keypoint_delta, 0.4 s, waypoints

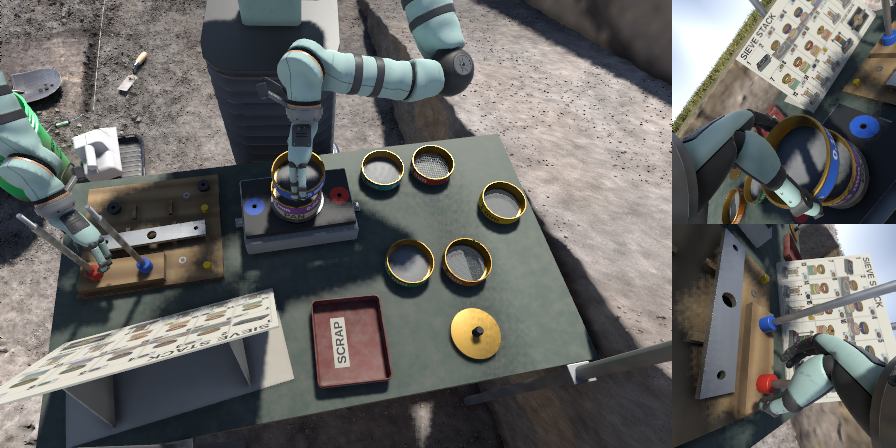R -457 791 325, -20 93 -29, 82 0 -57, 55, tips 13 6 104, 17 74 105, 4 73 105. L -44 684 467, 0 100 1, -2 -1 100, 81, tips 13 19 99, 18 -95 101, 4 -94 102. Base. Camera 1587, 4 89 46, 100 -4 0

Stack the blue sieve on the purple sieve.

R500500500501500500501500500t500500500i500500500m500499500 L491503502500500500499500500t498492503i499516504m500506501 B500500500
